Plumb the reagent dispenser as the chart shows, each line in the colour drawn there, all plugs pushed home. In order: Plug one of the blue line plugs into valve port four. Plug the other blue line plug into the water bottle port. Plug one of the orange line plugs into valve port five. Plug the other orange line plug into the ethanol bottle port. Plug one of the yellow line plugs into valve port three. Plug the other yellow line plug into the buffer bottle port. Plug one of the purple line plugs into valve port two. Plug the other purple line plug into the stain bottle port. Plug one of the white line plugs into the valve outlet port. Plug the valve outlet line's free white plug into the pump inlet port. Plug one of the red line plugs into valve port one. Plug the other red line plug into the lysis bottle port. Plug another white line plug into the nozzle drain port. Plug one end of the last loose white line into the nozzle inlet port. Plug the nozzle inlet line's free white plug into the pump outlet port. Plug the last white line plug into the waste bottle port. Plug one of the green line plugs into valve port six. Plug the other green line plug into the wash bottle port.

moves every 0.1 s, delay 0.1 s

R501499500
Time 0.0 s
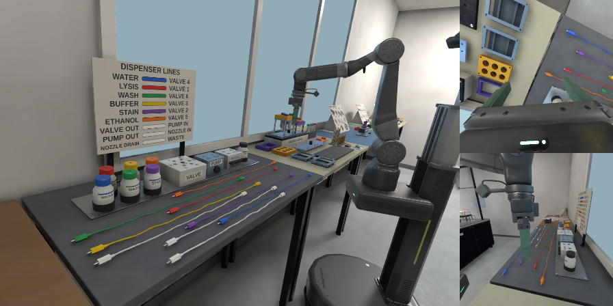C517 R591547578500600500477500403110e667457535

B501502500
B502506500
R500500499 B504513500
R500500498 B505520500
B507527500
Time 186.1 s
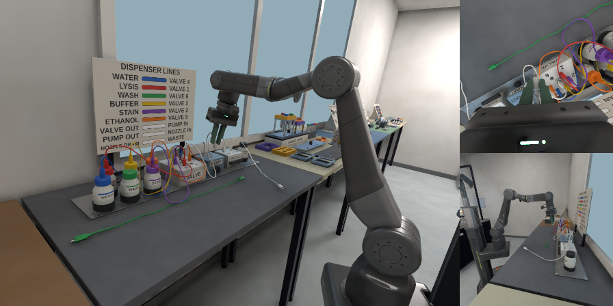C517 R492560487478597510414485451013e568494413

R501498539517493508500
R500501540517493508500
R500501540517494508500
R500503539516494508500
R501505539516494508500
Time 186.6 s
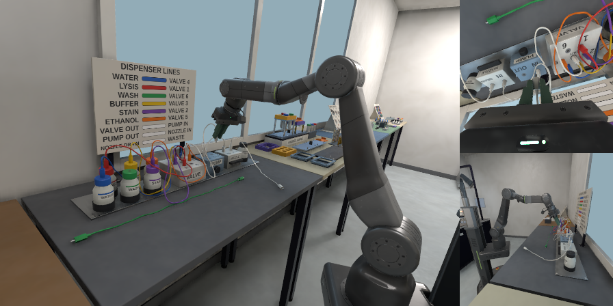C517 R492560506464587533422491439013e570494416

R499510534516494508500
R498517527515494507500
R496524519511496505500
R494529512507497504500
R493527507504498502500
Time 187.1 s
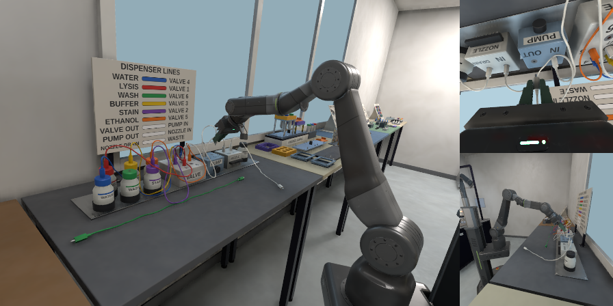C517 R490571523451572549429499429013e569497422

R495520505502500501500
R496512503
R497505501
R499501500
hold
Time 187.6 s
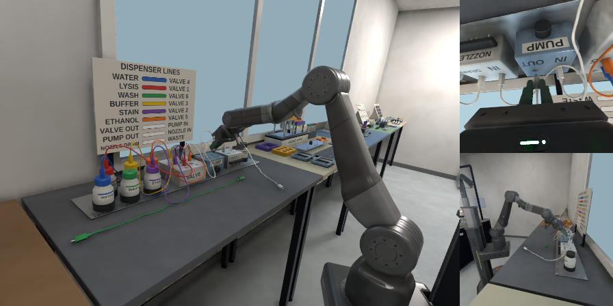C517 R488578525450571550429500429013e566500425

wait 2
R501500499
R501502500
R501504500
R501505500
R501506499500500499500
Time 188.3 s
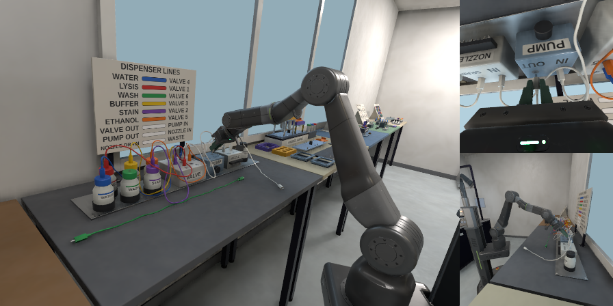C517 R488579525450571550429500429013e565500426

R501507499
R500509499499500499500
R500512499
R500513499498500498500
R500514499
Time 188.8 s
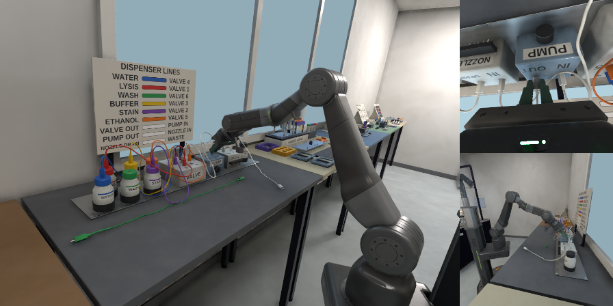C517 R488581525450570551429501429013e564501427

hold
hold
R501505499499500499500
R501501499500500500510
R501500499
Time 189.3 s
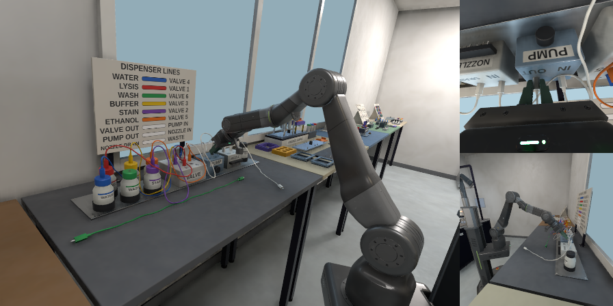C517 R488582525450570551429501429013e565501427

hold
hold
R501498498
R503494496
R507490493499500500500
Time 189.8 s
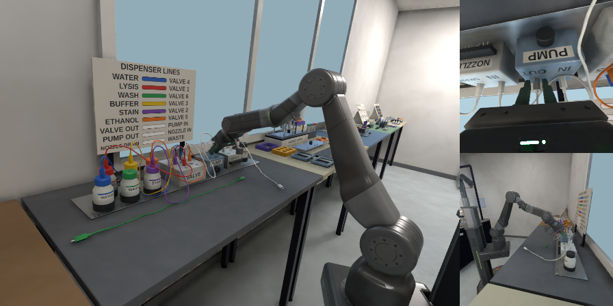C517 R489582525451571550429501429023e565501426

R513483487497501498500
R518477483495502496500
R522472478492503494500
R525471476489504493500
R528473476486504491500
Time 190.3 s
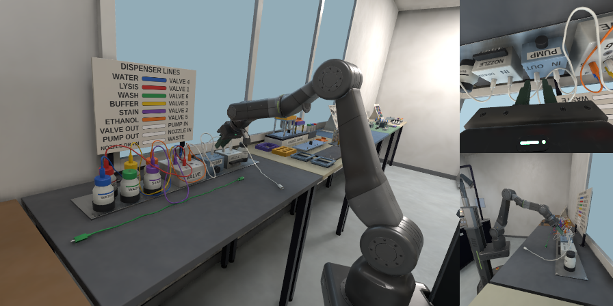C517 R496572517457578545427498432023e571495420

R530479478485505490500
R533489481485505490500
R536500484485505490500
R538508488485505490500
R539512490485505490500
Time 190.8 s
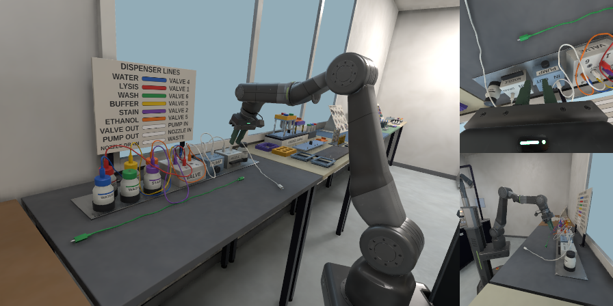C517 R515567506476595522420493441023e578491417

R539515490485505490500
R539515490485505490500
R539515490485505489500
R539514490485505489500
R539515489485505490500
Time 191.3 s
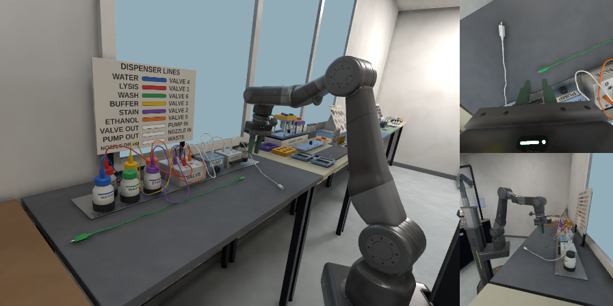C517 R533574501492600498414493449023e579493421

R540514490485505490500
R540515490485505490500
R538515490485504490500
R534517489485504490500
R529520489485505490500
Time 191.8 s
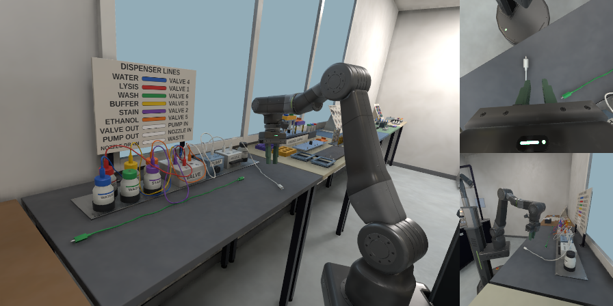C517 R554582495508595471409495459023e580496429

R521523489487505490500
R514524490488504491500
R507520492491502494500
R504513494495502496500
R502506496498501498500
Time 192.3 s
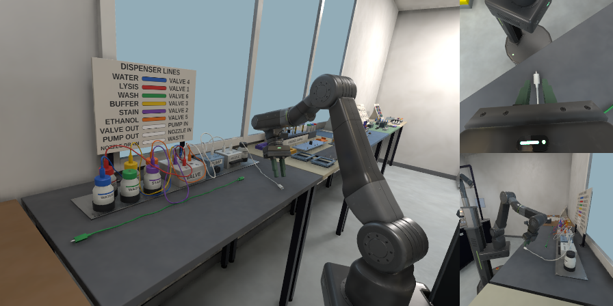C517 R562594491518584449406500467023e577504441

hold
hold
hold
R501503498
R502508496
R502514495
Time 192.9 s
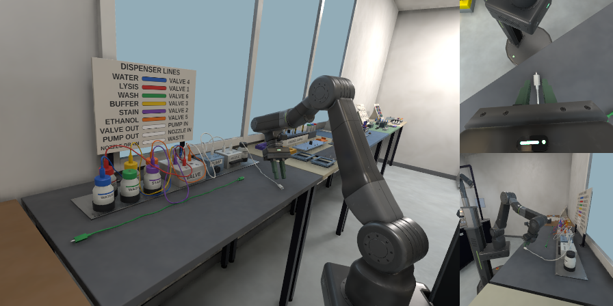C517 R562595490518584449406500467023e577504441

R502516495
R502512495
R501507497
hold
hold
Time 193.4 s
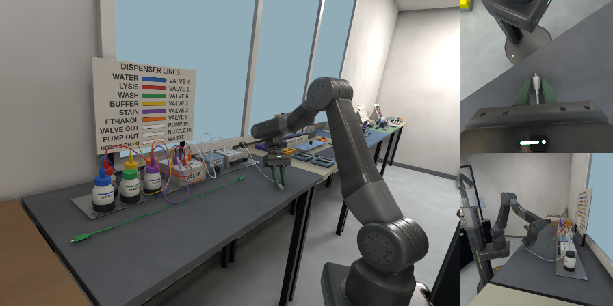C517 R563602488518584449406500467023e576505442

R501499499500501500476
hold
hold
hold
hold
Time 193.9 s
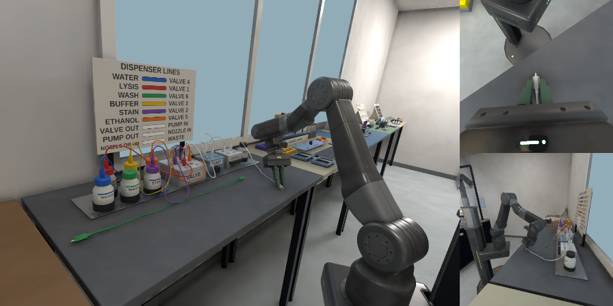C517 R563602488518584449405500467013e576505442

R500495499501499501500
R500490499502499502500
R500480499504498503500
R499471501507498505500
R496465506511497508500
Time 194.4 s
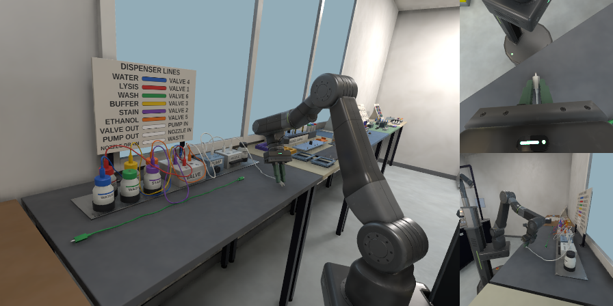C517 R562595489515588454406498465013e579501437

R493464512513496510500
R489468520514495511500
R485472526515495511500
R483475530515495511500
R483475530515495511500
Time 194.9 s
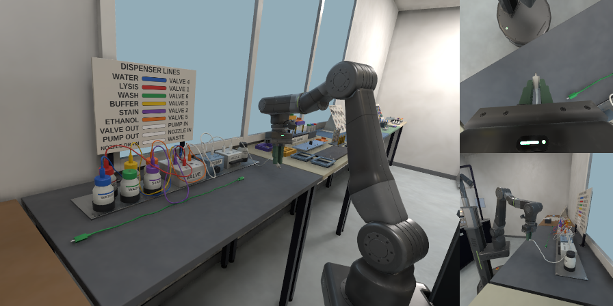C517 R556578500501598480411492456013e584494428

R483476530515496511500
R482476530515496511500
R482475531515495511500
R483475531515495511500
R483475530515495511500
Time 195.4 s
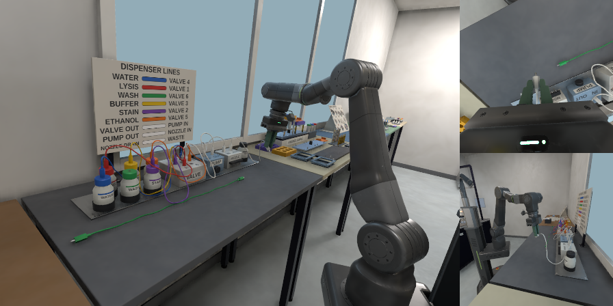C517 R547566518482598506417489445013e586493427

R482476530515495511500
R482476530515496511500
R483477531515496511500
R485482532515495511500
R486487535515495511500
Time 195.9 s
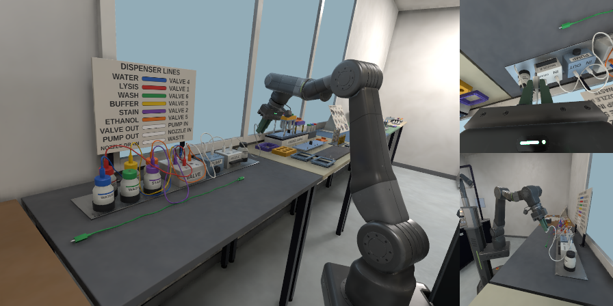C517 R539555533465589528424490436013e587494428

R487494537515495511500
R488499539515496511500
R489502540515496511500
R489504538515495511500
R490511532514496510500
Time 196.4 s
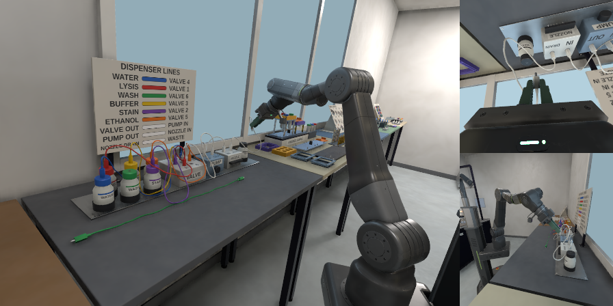C517 R532554556445568547432496427013e586499438

R491518526512496509500
R491526517509497507500
R492530511506498505500
R492526506
R494520504
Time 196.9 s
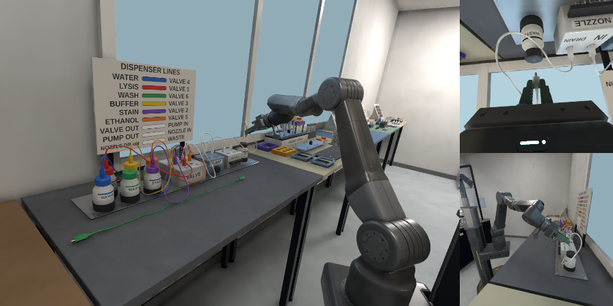C517 R528567566436555554436500424013e585506447

R495511502501500500500
R497505501
hold
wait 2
R501500499
R501503499
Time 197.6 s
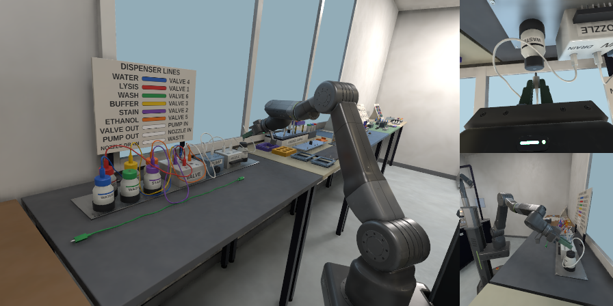C517 R526570567436554554436500424013e584507449

R502506499
R502508500500500499500
R501510500499500498500
R500512499498500498500
R500513499498500498500
